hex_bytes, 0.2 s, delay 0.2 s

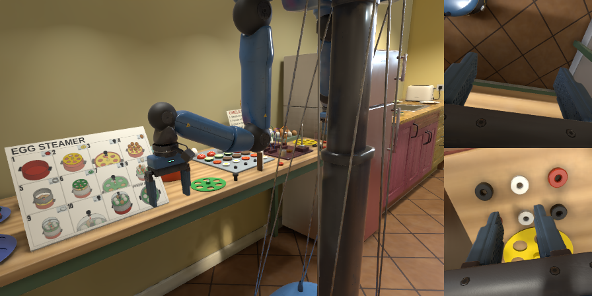R 627 359 1667, 0 100 0, -77 0 -63, 39. L -160 317 717, 0 100 0, -78 -1 -63, 94. Base. Camera 446, -1 25 97, 100 5 0

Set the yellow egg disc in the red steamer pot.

8008008008008008009608008008008008008000009738597FA
